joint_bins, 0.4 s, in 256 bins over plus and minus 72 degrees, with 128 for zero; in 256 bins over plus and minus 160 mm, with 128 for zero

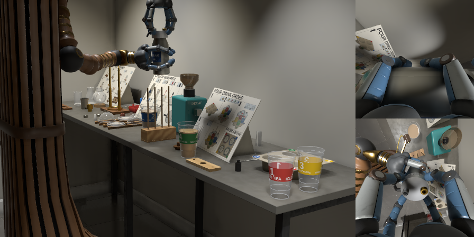R joints 23 98 -88 115 98 -89 157, 531 39 540, 0 -1 -100, 44 -90 1, 76, tips 0 -48 179, 48 0 179, 0 48 178, -47 0 178. L joints 77 -45 -47 127 60 -86 137, 572 -3 418, 71 -71 3, 48 52 71, 39, tips 0 33 175, 25 2 173, -3 -26 173, -25 -2 172. Torso joints 549. Base. Camera -735 -2091 604, 53 83 -19, 84 -54 1

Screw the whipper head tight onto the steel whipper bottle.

128 127 133 127 129 123 79 119 128 124 129 134 128 129 128 134 129 121 128 129 128 128 128 128 128 128 128 32 128 128 128 128 128 128 128 128 128 128 128 128 129 128 128 128
